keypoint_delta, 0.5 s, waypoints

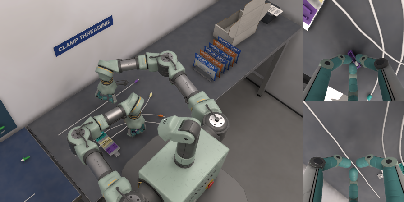R -198 1300 965, -4 100 3, -33 2 -94, 13, tips 0 -14 132, 13 7 133, -13 7 132. L -60 1348 801, 0 100 0, -45 0 90, 10, tips 0 14 147, 9 -8 146, -10 -8 146. Base. Camera 1368, 1 81 59, 100 -2 0

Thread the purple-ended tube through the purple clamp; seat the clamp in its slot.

R434525479501501505498501497t500501500i500500500m500499500 L453438437526497511520498530t500495498i499504499m501502499 B500500500
